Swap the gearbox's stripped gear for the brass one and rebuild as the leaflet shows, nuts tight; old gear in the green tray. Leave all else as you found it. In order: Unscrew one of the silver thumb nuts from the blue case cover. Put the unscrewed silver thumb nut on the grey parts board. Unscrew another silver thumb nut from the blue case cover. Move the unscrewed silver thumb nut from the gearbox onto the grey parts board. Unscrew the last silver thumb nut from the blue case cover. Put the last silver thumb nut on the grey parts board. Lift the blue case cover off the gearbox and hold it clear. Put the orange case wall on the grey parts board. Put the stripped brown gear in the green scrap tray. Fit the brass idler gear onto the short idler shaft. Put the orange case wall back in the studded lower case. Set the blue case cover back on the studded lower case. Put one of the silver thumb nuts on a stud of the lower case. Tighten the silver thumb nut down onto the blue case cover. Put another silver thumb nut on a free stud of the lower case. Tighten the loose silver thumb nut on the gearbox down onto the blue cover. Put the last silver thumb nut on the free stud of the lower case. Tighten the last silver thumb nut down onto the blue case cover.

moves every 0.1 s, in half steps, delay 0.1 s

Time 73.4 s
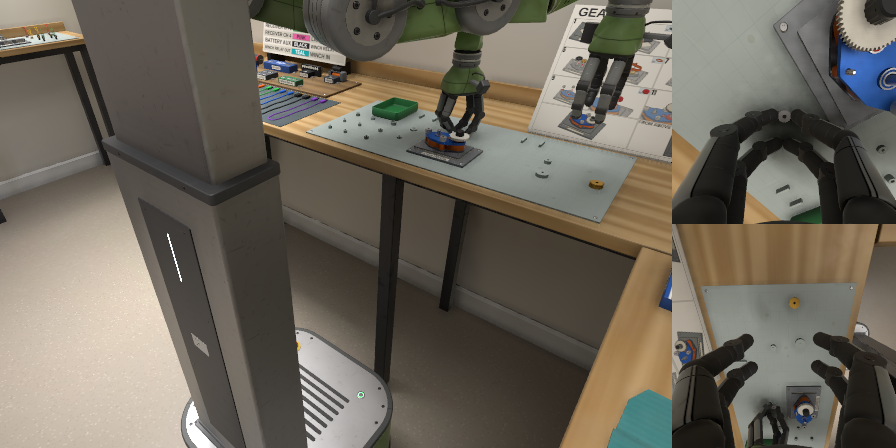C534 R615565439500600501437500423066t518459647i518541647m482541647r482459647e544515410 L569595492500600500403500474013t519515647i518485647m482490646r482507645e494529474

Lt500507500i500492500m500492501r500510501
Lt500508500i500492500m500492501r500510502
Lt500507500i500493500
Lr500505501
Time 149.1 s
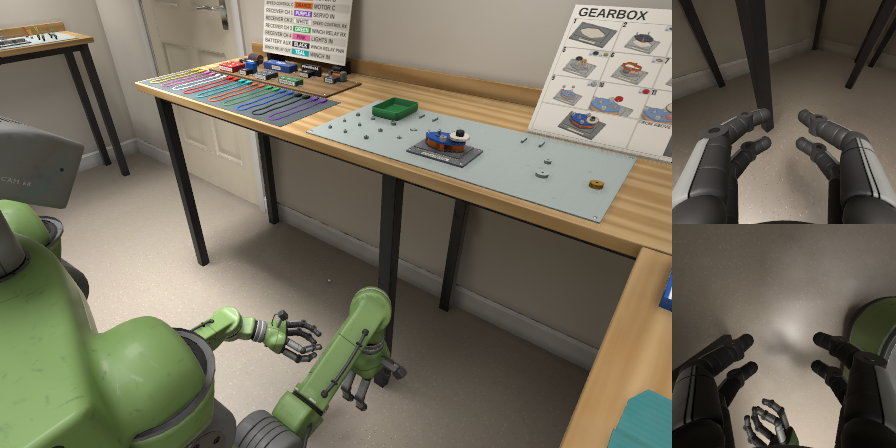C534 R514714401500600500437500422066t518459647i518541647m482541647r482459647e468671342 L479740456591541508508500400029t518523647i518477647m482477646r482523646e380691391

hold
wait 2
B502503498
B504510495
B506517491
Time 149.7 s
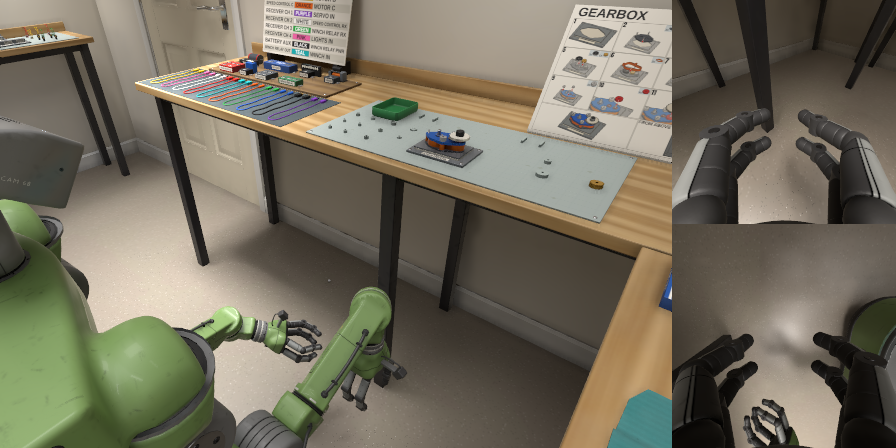C534 R514714401500600501437500423066t518459647i518541647m482541647r482459647e468671343 L479740456591541507508500400029t518523647i518477647m482477646r482523646e380691393

B507524487
B510530484
B512536481
B514542477
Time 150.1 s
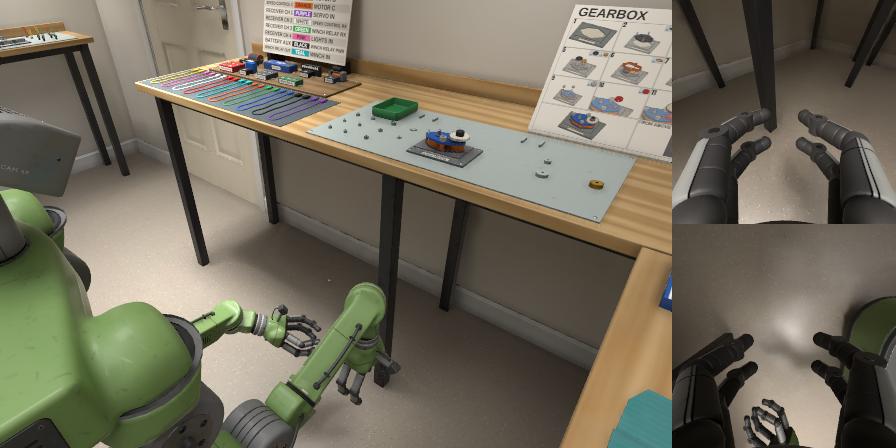C534 R511714405500600501434500425066t518459647i518541647m482541647r482459647e463671348 L478740462591541504505500400029t518523647i518477647m482477646r482523646e377691401

B516548474
B518552472
B519556470
B521560467
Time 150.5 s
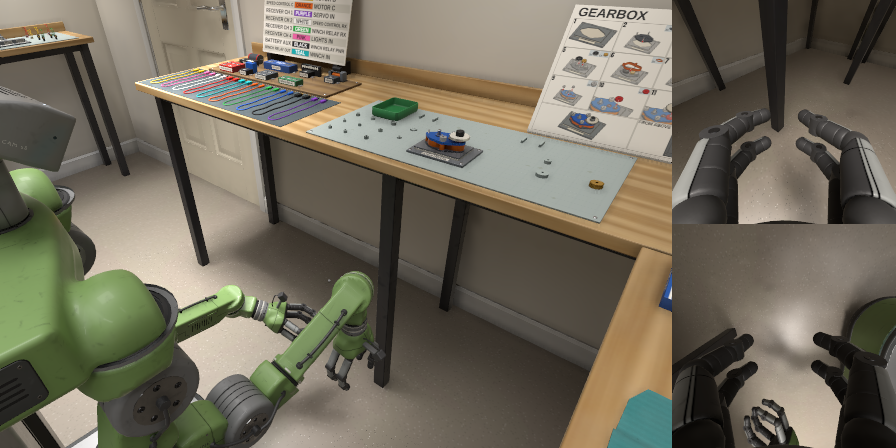C534 R504714416500600501428500431066t518459647i518541647m482541647r482459647e450671366 L476741475591541496496500400029t518523647i518477647m482477646r482523646e369691426

B522563466
B523566464
B524567463
B524569462
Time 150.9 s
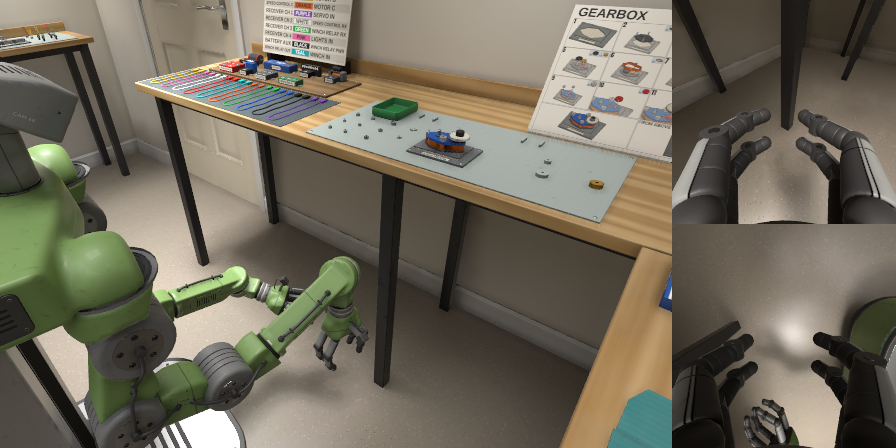C534 R497714430500600501421500439066t518459647i518541647m482541647r482459647e438671386 L475741492590541487485500401029t518523647i518477647m482477646r482523646e364691455

B524569463
B524569463
B524567463
B523565464
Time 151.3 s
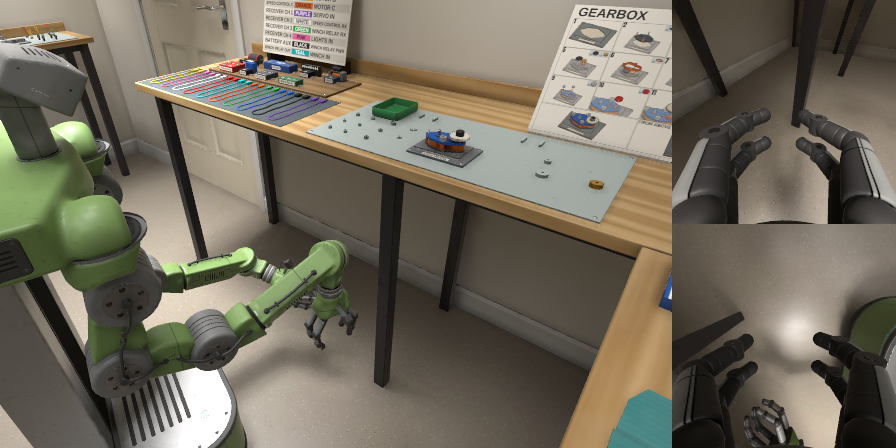C534 R492714444500600501415500447066t518459647i518541647m482541647r482459647e430671403 L476740507588541478476500403029t518523647i518477647m482477646r482523646e362691478

B522563466
B521560468
B519556470
B518552471
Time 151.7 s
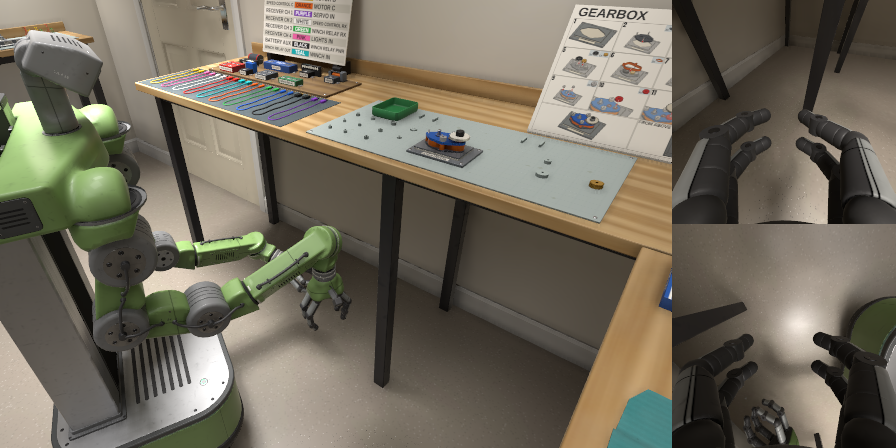C534 R488714459500600500410500456066t518459647i518541647m482541647r482459647e422671424 L479741524586541469466500406029t518523647i518477647m482477646r482523646e362691506

B516547474
B514542477
B512536481
B510530484
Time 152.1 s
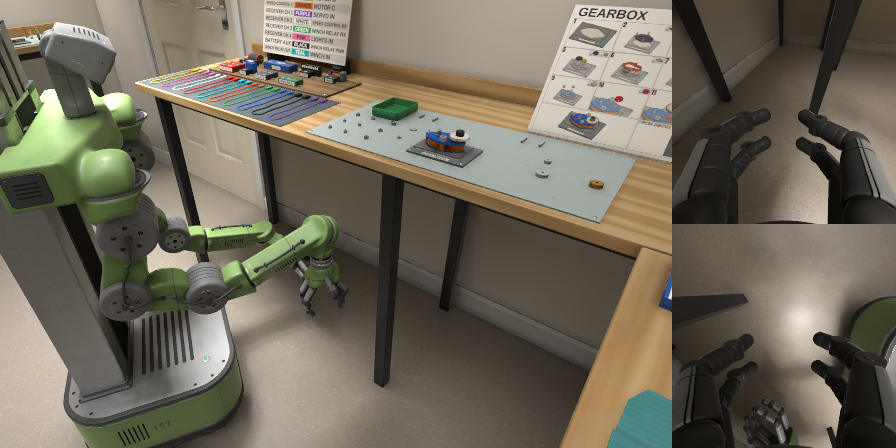C534 R486714471500600500407500464066t518459647i518541647m482541647r482459647e417671444 L483741537583541461458500409029t518523647i518477647m482477646r482523646e365691531

B508524487
B505517491
B503510494
hold
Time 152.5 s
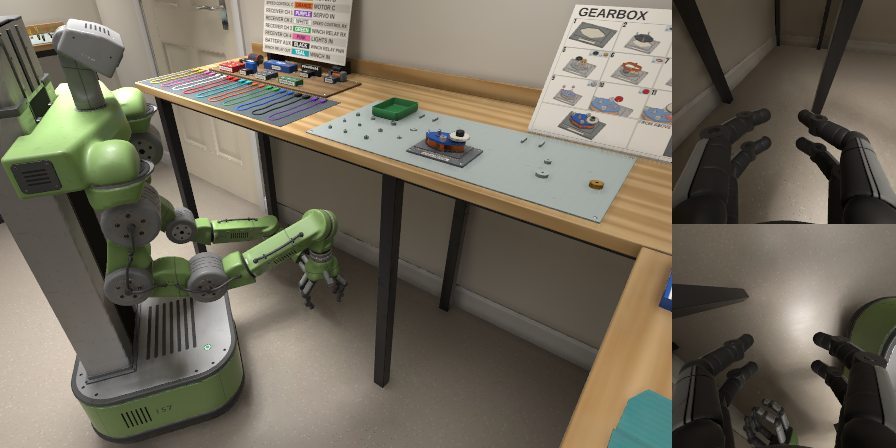C534 R485714477500600500406500467066t518459647i518541647m482541647r482459647e415671451 L484741542581541459455500411029t518523647i518477647m482477646r482523646e366691539

hold
hold
hold
L499504524500494500500
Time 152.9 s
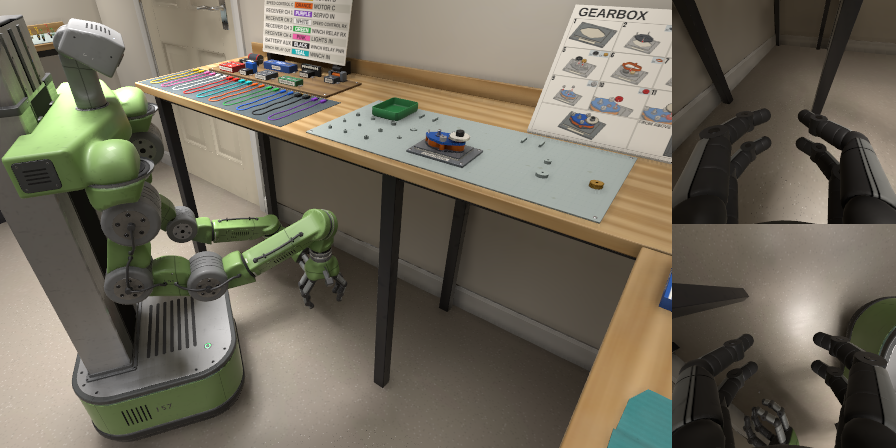C534 R485714476500600501406500467066t518459647i518541647m482541647r482459647e415671451 L484741542581541459454500411029t518523647i518477647m482477646r482523646e367691538

L499508548501488503500
L499512566503484504500
L499514575503480504500
L499518584501478503500
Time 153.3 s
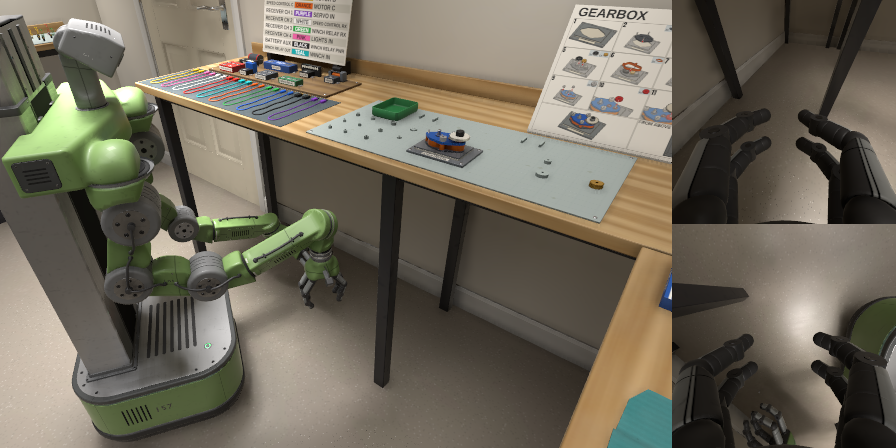C534 R485714476500600500406500467066t518459647i518541647m482541647r482459647e415671451 L484742551583543465461500408029t518523647i518477647m482477646r482523646e367691540

L498520590501476503500
L499518598501474503500
L499520598502474501500
L499520598501474498500
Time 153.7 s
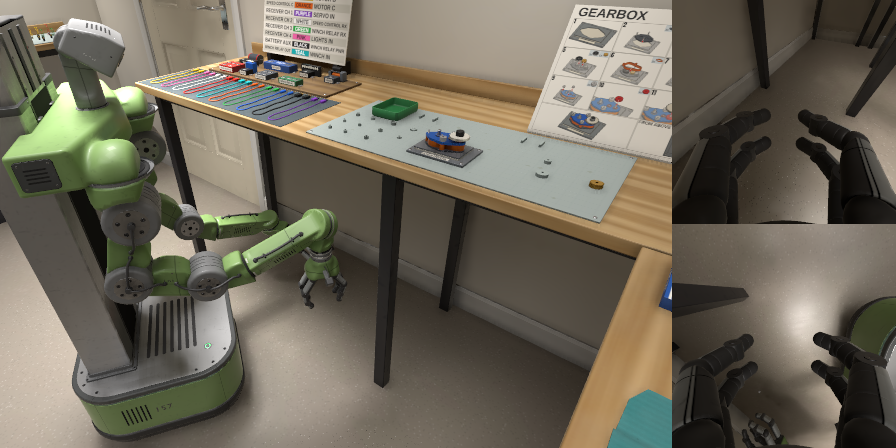C534 R485714476500600500406500467066t518459647i518541647m482541647r482459647e415671451 L484747571587544479477500403029t518523647i518477647m482477646r482523646e370691543

L497518592501474498500
L497518588501476498500
L498516581500478496500
L497514570500482496500
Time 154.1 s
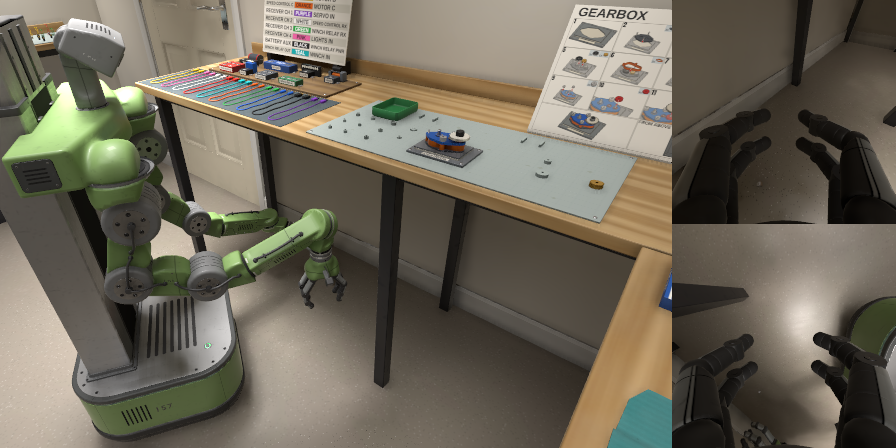C534 R485714477500600500406500467066t518459647i518541647m482541647r482459647e415671451 L484751594590543497497500400029t518523647i518477647m482477646r482523646e375692551

L498510555501486498500
L498506532501490498500
hold
L500498500
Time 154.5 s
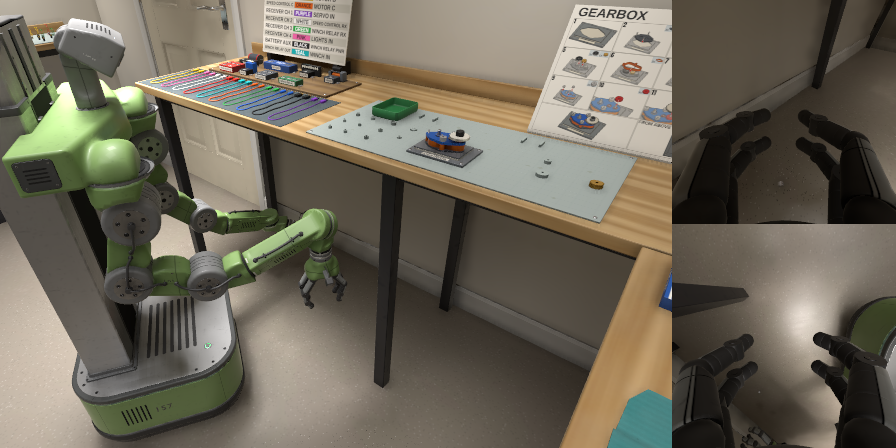C534 R485714477500600500406500467066t518459647i518541647m482541647r482459647e415671451 L484753604591541505505500400029t518523647i518477647m482477646r482523646e377692554

hold
hold
hold
R498502499 L500502500
R498510499e500512500 L500510500e502510501
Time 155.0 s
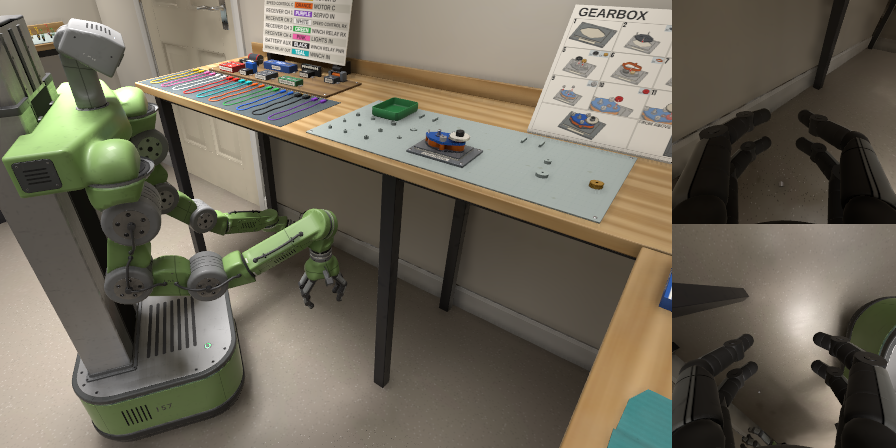C534 R485714477500600500406500467066t518459647i518541647m482541647r482459647e415671451 L484753604591540505506500400029t518523647i518477647m482477646r482523646e377692554

R500524500e502526501 L498522499e502524501
R500536500e502536501 L498536499e502534501
R500546500e500542500 L500546500e504538504
R498550499e500546500 L500548500e504542504
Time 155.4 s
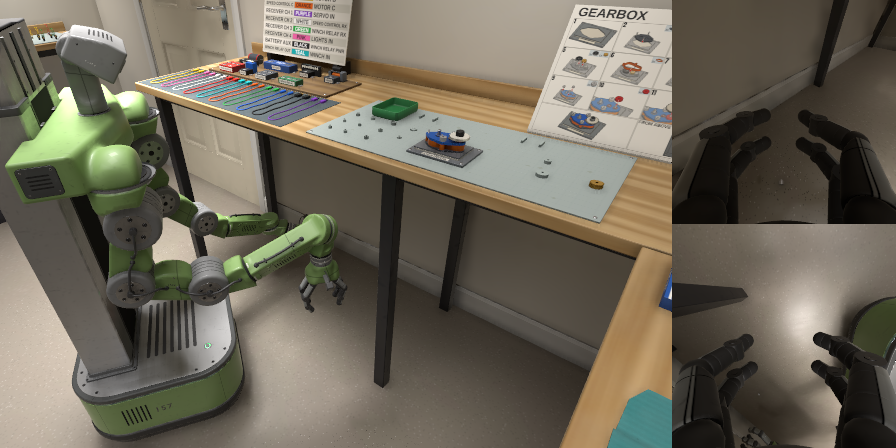C534 R485720477500600500406500467066t518459647i518541647m482541647r482459647e415678451 L483760604591541505506500400029t518523647i518477647m482477646r482523646e377698554

R498544499e500544500 L500542500e502544501
R498542499e500544500 L500540500e500544500
R500540500e502544501 L500540500e500542500
R500540500e502544501 L500540500e500542500
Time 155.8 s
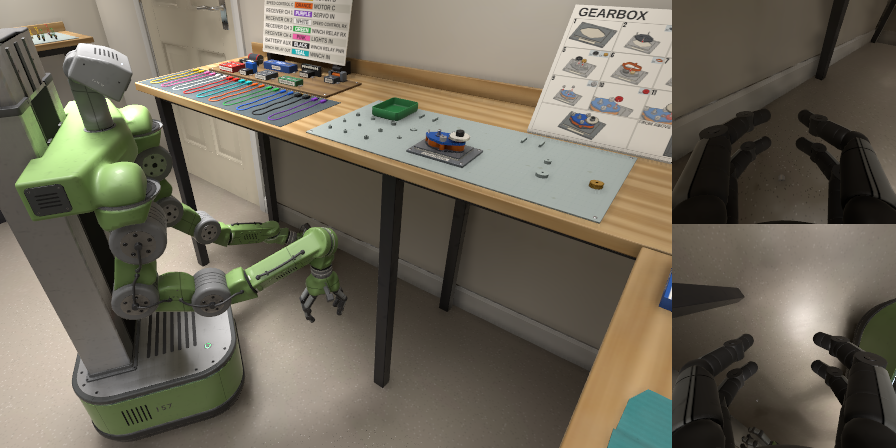C534 R485729476500600500406500467066t518459647i518541647m482541647r482459647e415686450 L484769604591540505506500400029t518523647i518477647m482477646r482523646e377706554

R500540500e502542501 L500540500e500542500
R498540499e500542500 L500540500e500542500
R498542499e500542500 L500540500e500544500
R500544500e500544500 L500542500e500544500
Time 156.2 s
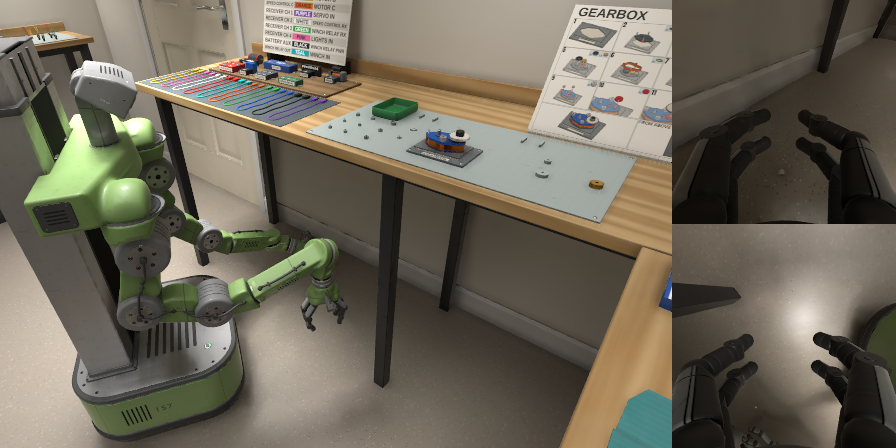C534 R485739476500600500406500467066t518459647i518541647m482541647r482459647e415697451 L484779604591540505506500400029t518523647i518477647m482477646r482523646e378717554

R500544500e502544501 L500542500e500544500
R500542500e500544500 L500542500e500544500
R498540499e500542500 L500540500e500542500
R498534499e502538501 L499532497e497540496
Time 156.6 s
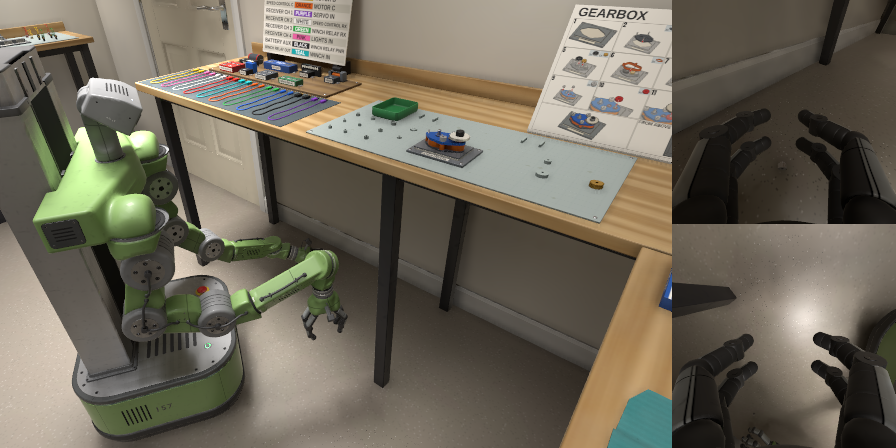C534 R485749477500600500406500467066t518459647i518541647m482541647r482459647e415707451 L484789604591541505506500400029t518523647i518477647m482477646r482523646e378727554

R500520500e502528501 L500520500e495532496
R500508500 L500508500
hold
hold
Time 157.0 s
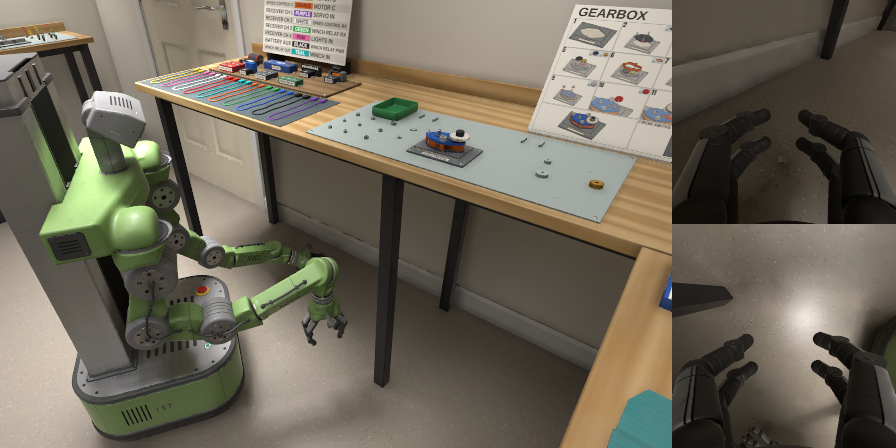C534 R485753477500600500406500467066t518459647i518541647m482541647r482459647e415710451 L484793604591540505506500400029t518523647i518477647m482477646r482523646e377731554

hold
hold
L500508500502498501500t500497500i500503500m500502500r500498500
L498518499504496502500t500496499i500505499m500504499r500496499
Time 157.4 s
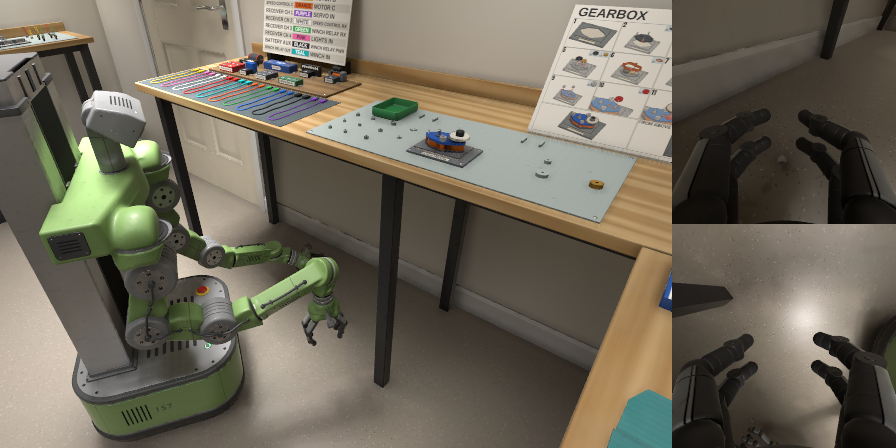C534 R485753477500600500406500467066t518459647i518541647m482541647r482459647e415710451 L484793604591541506507500400028t518522647i518478647m482477646r482522646e377731554

L498526499502496501500t500491497i500512496m500512497r500488497
L499530502498498499500t500498500i500501500m500501500r500499500
L499532502t500502501
L497526501
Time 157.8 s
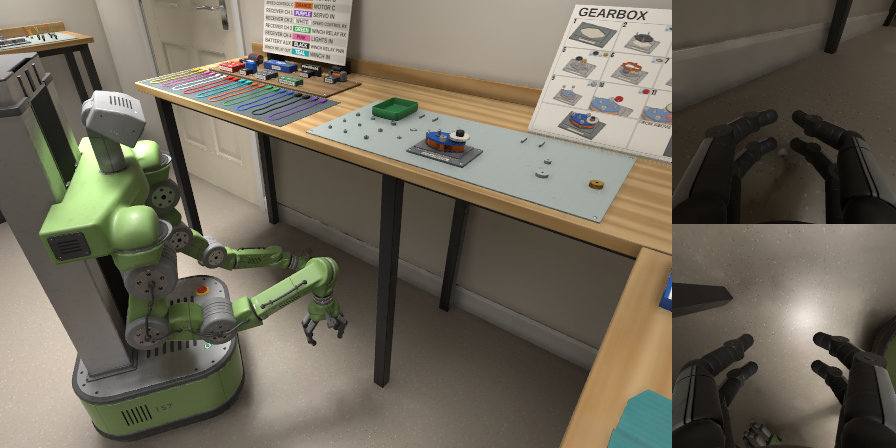C534 R485753477500600500406500467066t518459647i518541647m482541647r482459647e415711451 L483800604591541507508500400019t518518646i518483646m482482646r482518646e379732555

L498522499500498500500m500498501r500502501
L500518500
L500514500
L500510500
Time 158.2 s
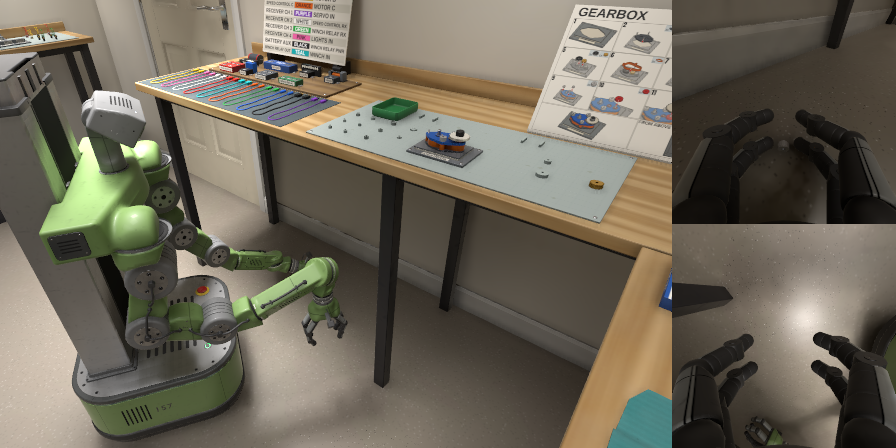C534 R485753477500600500406500467066t518459647i518541647m482541647r482459647e415711451 L483804604591541508509500400023t518520647i518481646m482480646r482520646e381732557

L500508500
hold
hold
hold
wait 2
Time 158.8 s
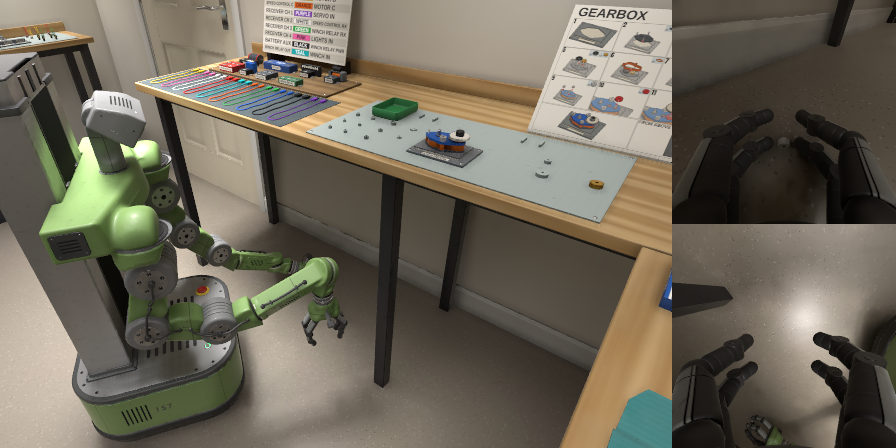C534 R485753477500600500406500467066t518459647i518541647m482541647r482459647e415711451 L483805604591541508509500400023t518520647i518481646m482480647r482520647e382732558

hold
L498500499
Lt500497500i500502500m500503500r500497500
Lt500494500i500505500m500505500r500495500
Lm500505500r500495500
Lt500494500i500505500m500505500r500495500
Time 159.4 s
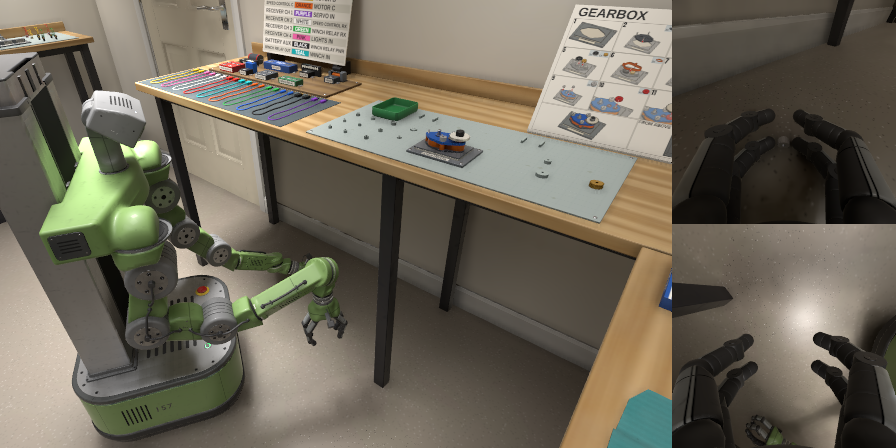C534 R485753477500600500406500467066t518459647i518541647m482541647r482459647e415711451 L483806604591541508509500400015t518515647i518484646m482484647r482516647e382732558

Lt500495500i500505500m500505500r500495500
Lt500499500i500501500m500501500r500498500
Lt500497498i500505498m500506497r500494497
Lr500494497
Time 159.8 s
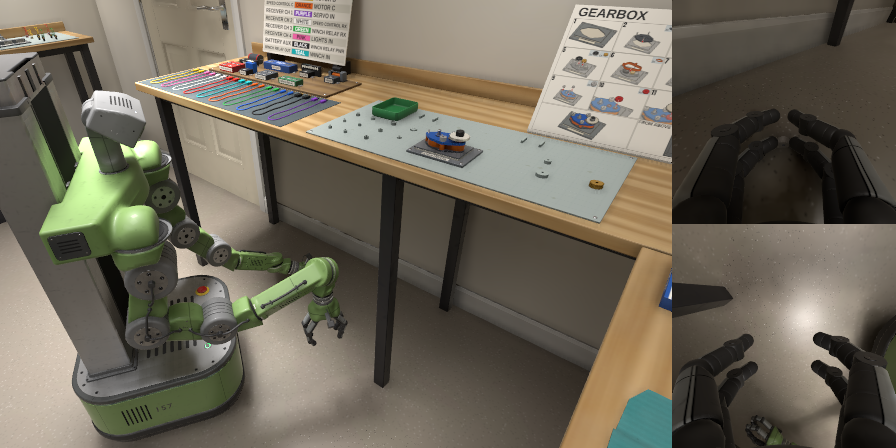C534 R485753477500600500406500467066t518459647i518541647m482541647r482459647e415711451 L483806604591541508509500400008t518512647i518487646m482486647r482514647e382732558

Lt500495498i500506498m500508497r500492497
hold
hold
hold
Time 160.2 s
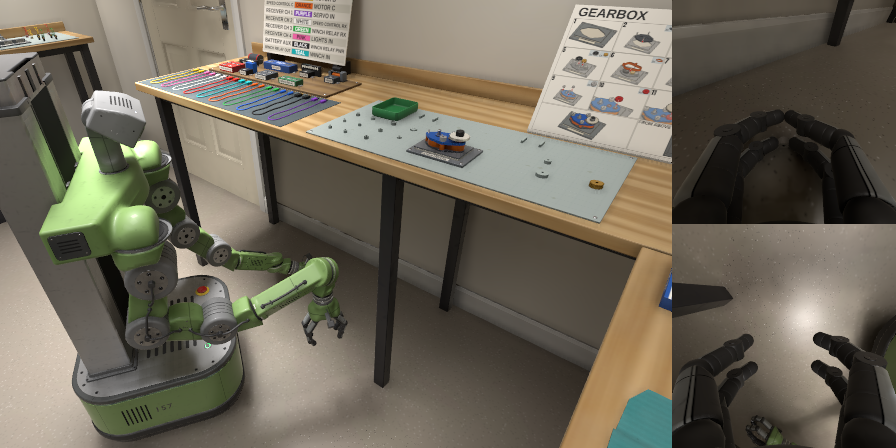C534 R485753477500600500406500467066t518459647i518541647m482541647r482459647e415711451 L483806604591541508509500400000t518507645i518493644m482487646r482513646e382732558

L500496500
L500492500
L500488500
L500484500
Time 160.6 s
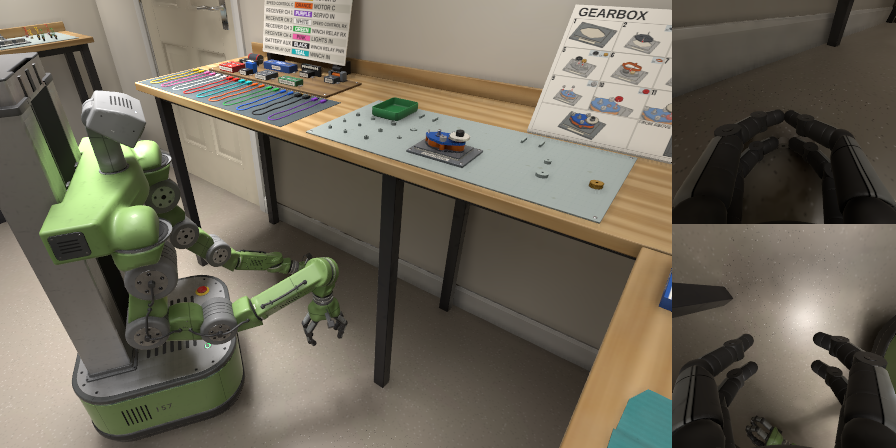C534 R485753477500600500406500467066t518459647i518541647m482541647r482459647e415711451 L483805604591541508509500400000t518507645i518493644m482487646r482513646e381732557

L500482500
L500480500
L500478500
L500480500
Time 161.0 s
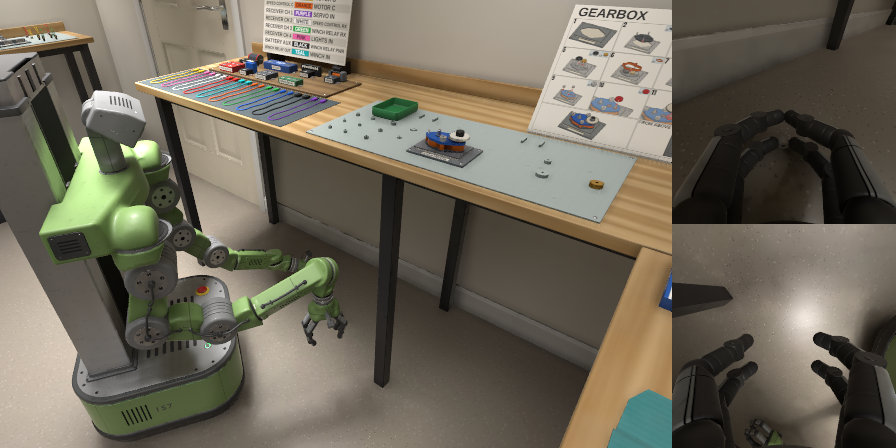C534 R485753477500600500406500467066t518459647i518541647m482541647r482459647e415711451 L483801604591541508509500400000t518507645i518493644m482487646r482513646e379732555

hold
L500494500
hold
hold
hold
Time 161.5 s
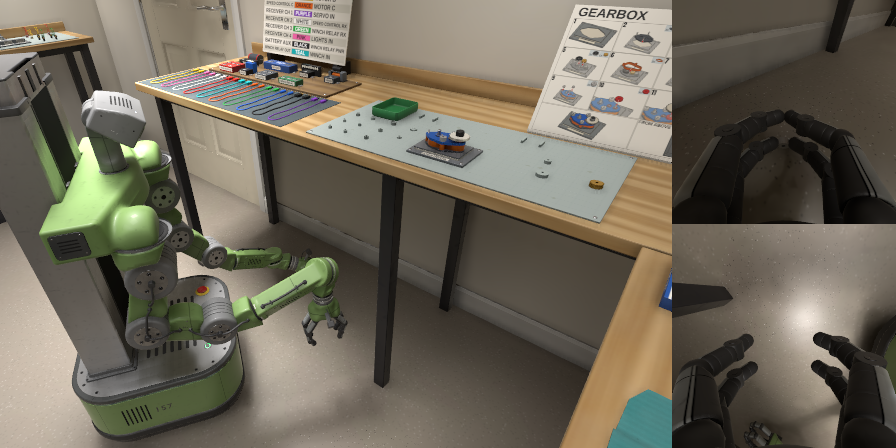C534 R485753477500600500406500467066t518459647i518541647m482541647r482459647e415711451 L483799604591541508509500400000t518507645i518493644m482487646r482513646e378732555

L500486500
L501472498502502501500
L502462496508506506500
L501458494515508514500
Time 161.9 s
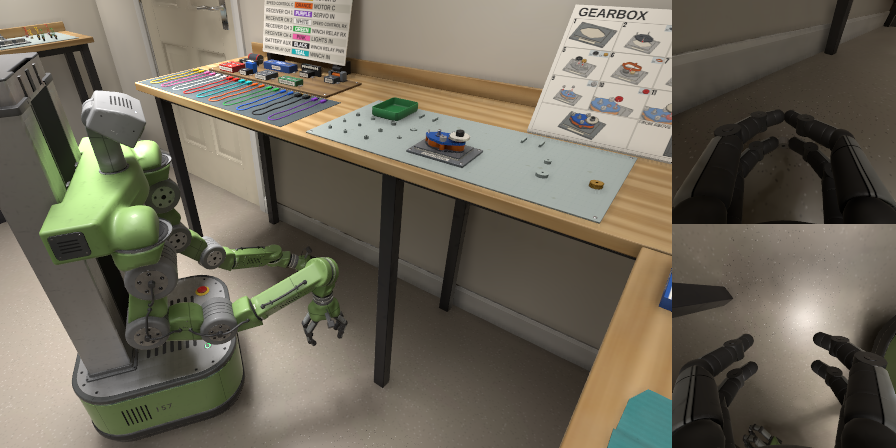C534 R485753477500600500406500467066t518459647i518541647m482541647r482459647e415711451 L483795604590542507507503400000t518507645i518493644m482487646r482513646e377731553

L501454489522512520500
L501452485525516521500
L498450481526518524500
L494450475529520528500
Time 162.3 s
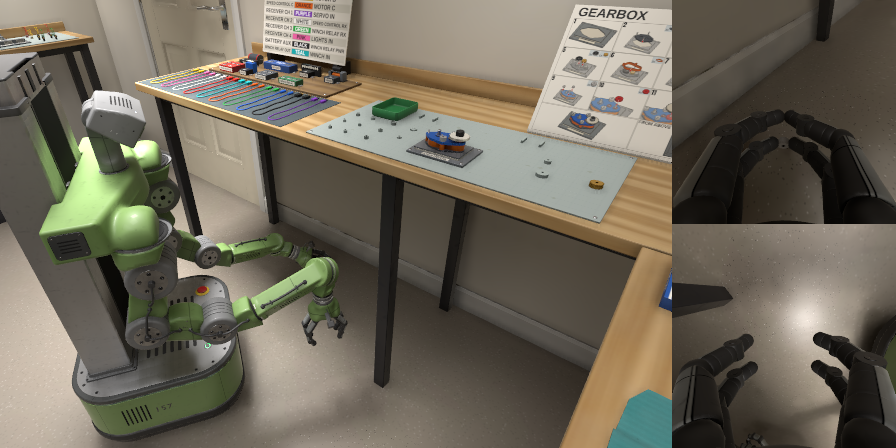C534 R485753477500600500406500467066t518459647i518541647m482541647r482459647e415711451 L483786601584553507497518402000t518507645i518493644m482487646r482513646e375728550

L491450469531524528500
L489452463532528531500
R500498500 L485456457531532533500
L484460452528534534500
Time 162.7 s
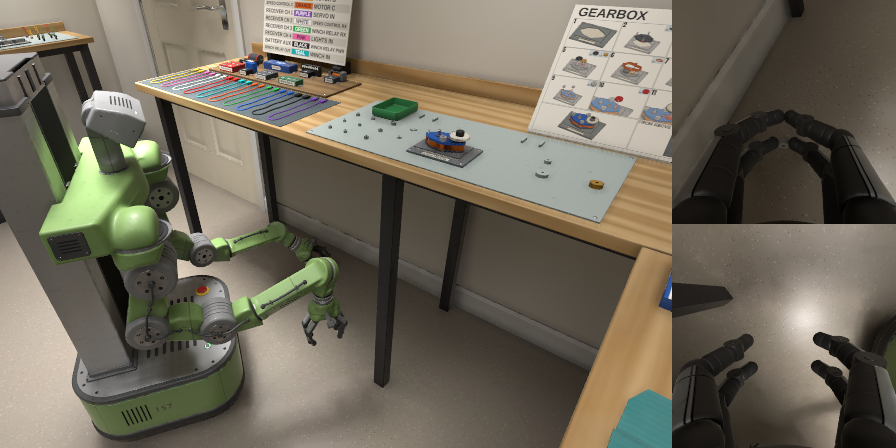C534 R485753477500600500406500467066t518459647i518541647m482541647r482459647e415710451 L480776593570571506469538413000t518507645i518493644m482487646r482513646e373722545

L482464451528536534500
L480464450525540535500
L478466449523542536500
L479466447521544535500
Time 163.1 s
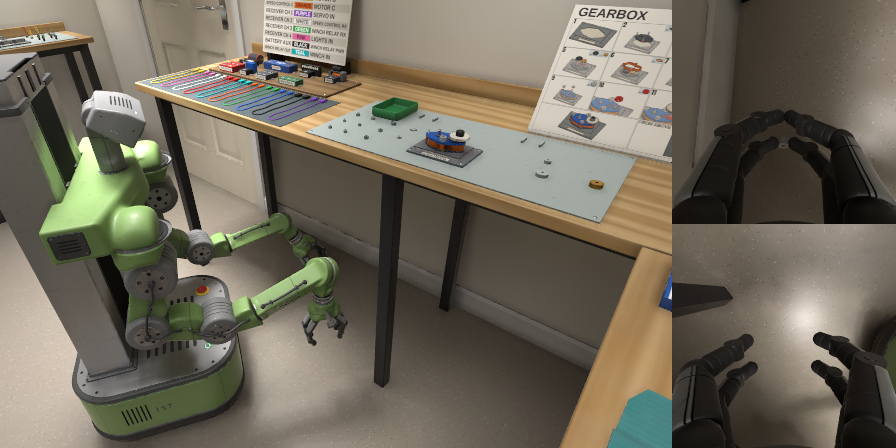C534 R485753477500600500406500467066t518459647i518541647m482541647r482459647e415710451 L476769584554584505442542431000t518507645i518493644m482487646r482513646e374718544

L478466449519544534500
L479466452516544535500
L478468454513544533500
L479470456509544531500
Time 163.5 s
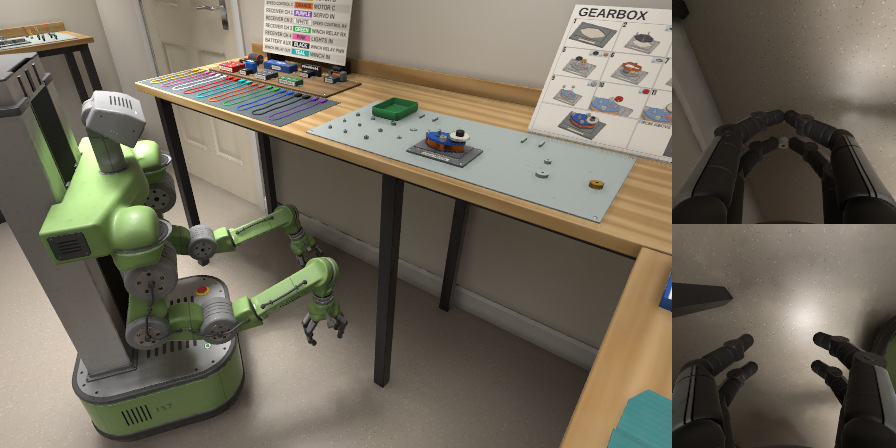C534 R485753477500600500406500467066t518459647i518541647m482541647r482459647e415710451 L470761572531595504412530463000t518507645i518493644m482487646r482513646e379711543

L481470457506542529500
L482470460504540529500
L482474464502538528500
L483476467499536524500
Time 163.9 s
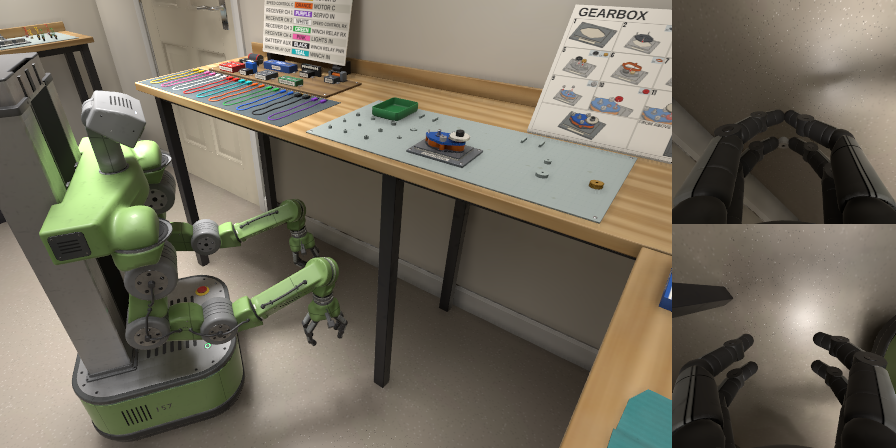C534 R485753477500600500406500467066t518459647i518541647m482541647r482459647e415710451 L465755564512599502401512491000t518507645i518493644m482487646r482513646e384705542

L486478471498530521500
L487480476498524517500e523488498
L492490485499516511500e513500500
L497496496498506504500
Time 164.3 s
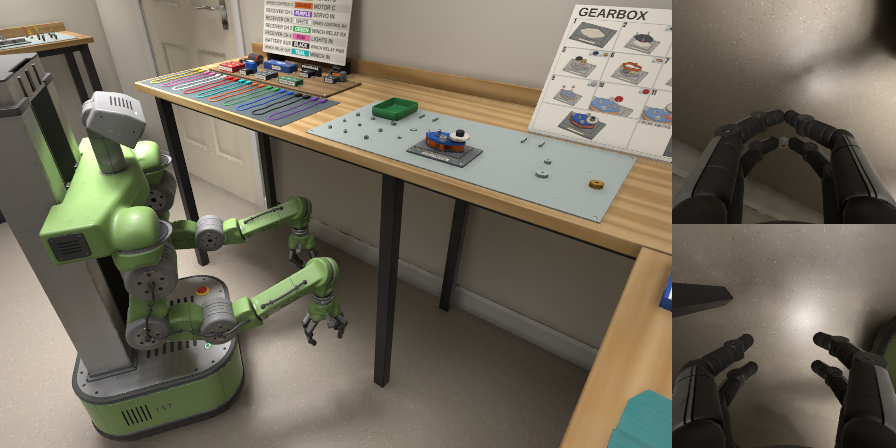C534 R485753477500600500406500467066t518459647i518541647m482541647r482459647e415711451 L462751559500600501400500509000t518507645i518493644m482487646r482513646e388702541

L500498500
hold
hold
hold
B499498502
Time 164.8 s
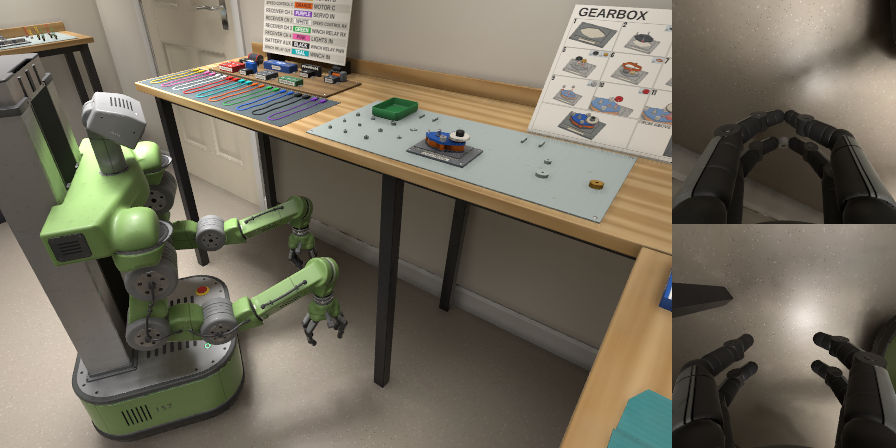C534 R485753477500600500406500467066t518459647i518541647m482541647r482459647e416711451 L462751559500600500400500509000t518507645i518493644m482487646r482513646e388702542

B494493508
B488484516
B482476525
B476468533
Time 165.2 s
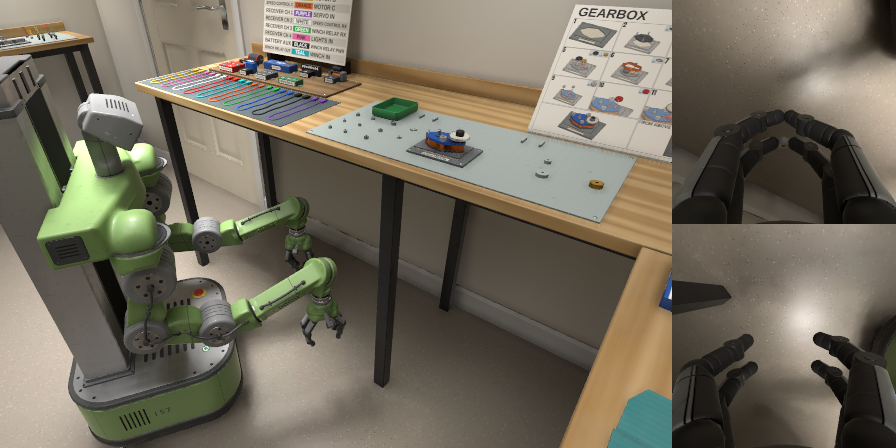C534 R483753475500600500407500463066t518459647i518541647m482541647r482459647e414711446 L456751557500600500400500504000t518507645i518493644m482487646r482513646e383702536

B472461540
B468455546
B465451551
B463447554
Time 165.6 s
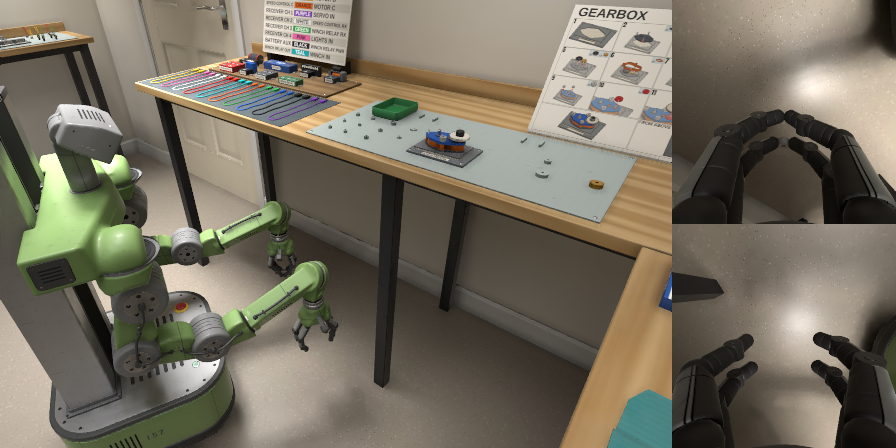C534 R477753471500600500413500451066t518459647i518541647m482541647r482459647e413711433 L439751548500600500400500491000t518507645i518493644m482487646r482513646e370702517

B461445557
B461444558
B461445557
B462446555
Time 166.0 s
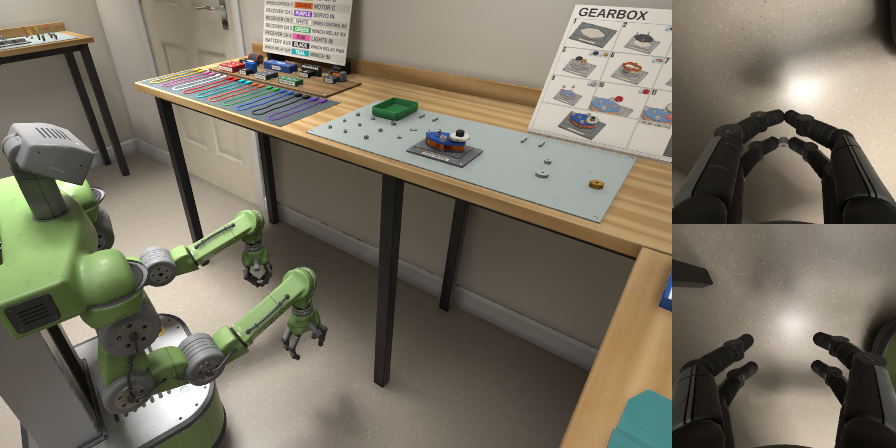C534 R469753463500600500422500437066t518459647i518541647m482541647r482459647e413711415 L420751533500600500403500474000t518507645i518493644m482487646r482513646e356702491

B464450552
B468455547
B472460541
B476467534
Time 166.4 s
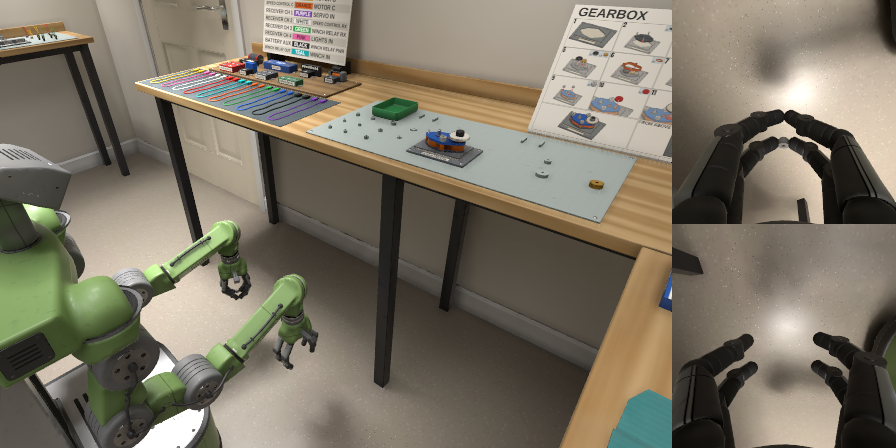C534 R465753456500600501432500426066t518459647i518541647m482541647r482459647e415711401 L405751518500600500408500461000t518507645i518493644m482487646r482513646e349702468

B481474527
B487482519
B493491510
hold
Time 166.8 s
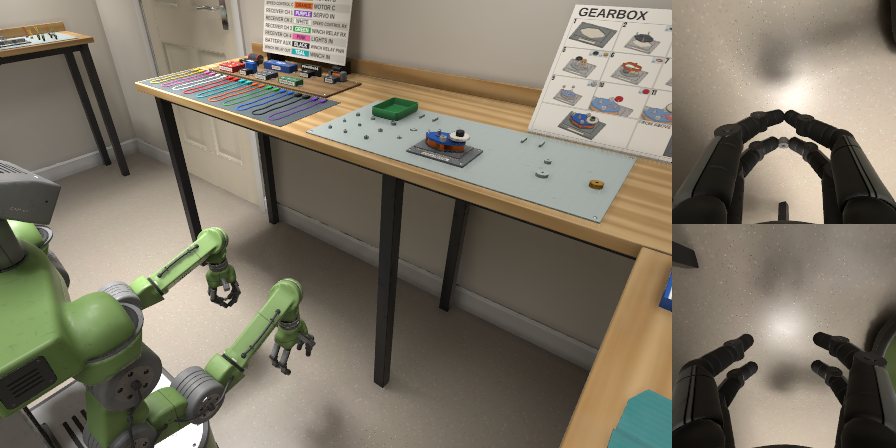C534 R463753453500600501437500422066t518459647i518541647m482541647r482459647e417711395 L400751511500600500411500455000t518507645i518493644m482487646r482513646e346702458

hold
hold
hold
hold
R500496500 L500496500
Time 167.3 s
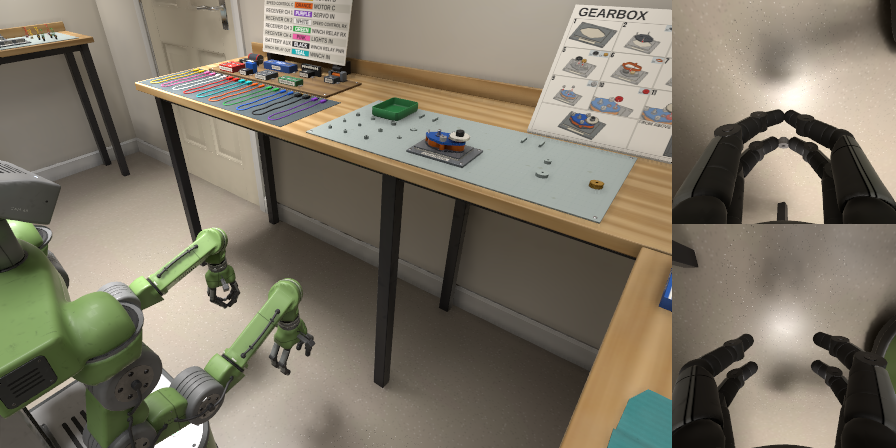C534 R463753453500600500437500422066t518459647i518541647m482541647r482459647e417711395 L400751512500600500411500455000t518507645i518493644m482487646r482513646e346702458

R500490500e500490500 L500490500e500490500
R500482500e500482500 L500482500e500482500
R499476498e500478500 L500476500e500478500
R499470498e500472500 L499470498e500472500
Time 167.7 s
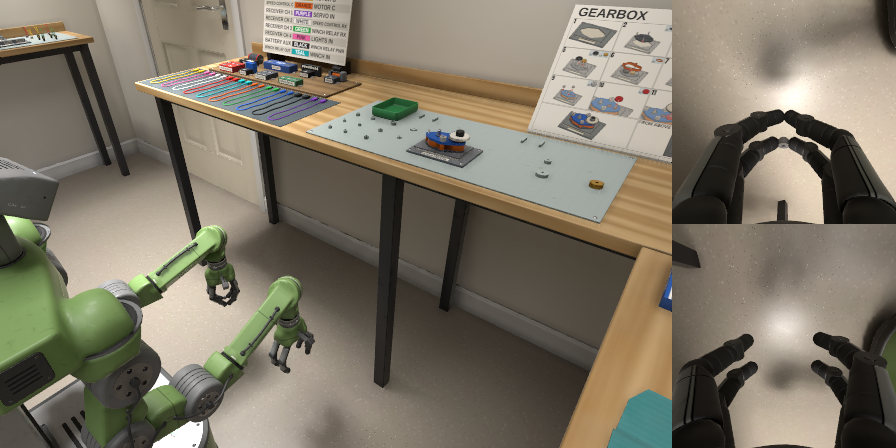C534 R463750453500600500437500422066t518459647i518541647m482541647r482459647e417707395 L400748512500600500411500455000t518507645i518493644m482487646r482513646e346698458

R500464500e500466500 L499464498e500464500
R500458500e501460502 L500458500e501460502
R500454500e501456502 L500452500e501458502
R500446500e501452502 L500446500e501452502
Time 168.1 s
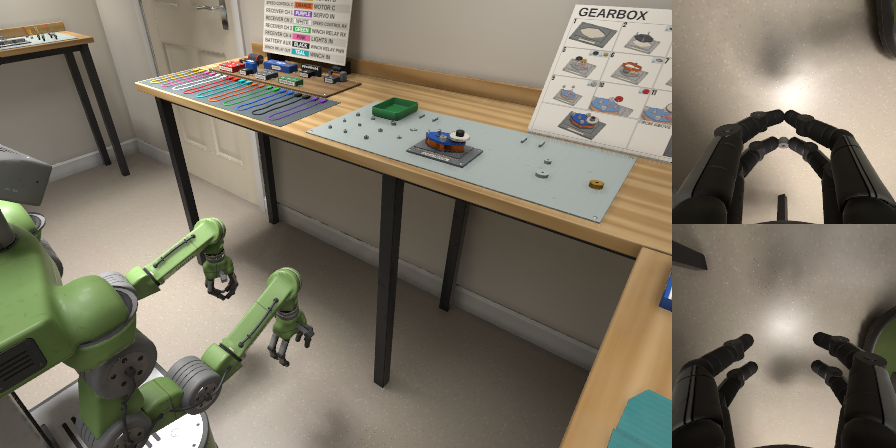C534 R463741453500600500437500422066t518459647i518541647m482541647r482459647e417699395 L400739512500600500411500455000t518507645i518493644m482487646r482513646e346690458

R499446498e501452502 L500448500e501452502
R499452498e500454500 L500452500e500454500
R500456500e500454500 L499454498e500456500
R500452500e501454502 L497452499e500454500
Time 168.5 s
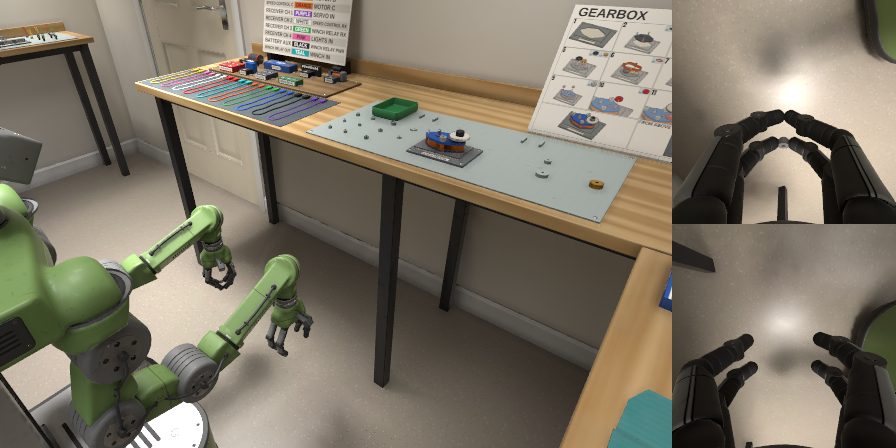C534 R463730453500600500437500422066t518459647i518541647m482541647r482459647e417689395 L400729512500600500411500455000t518507645i518493644m482487646r482513646e346680458

R498452501e501456502 L500454500e500454500
R500456500e500456500 L500456500e501456502
R499456498e500456500 L500456500e500456500
R499454498e500456500 L500454500e500456500
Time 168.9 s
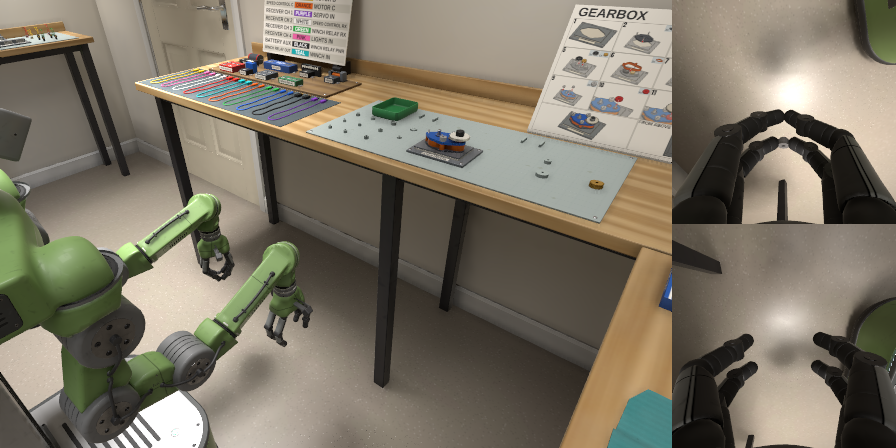C534 R463721453500600500437500422066t518459647i518541647m482541647r482459647e417679395 L400719512500600500411500455000t518507645i518493644m482487646r482513646e346670458

R500454500e501456502 L499452498e500456500
R500456500e501456502 L499456498e500458500
R499456498e500456500 L500456500e501456502
R499456498e500458500 L500456500e501456502
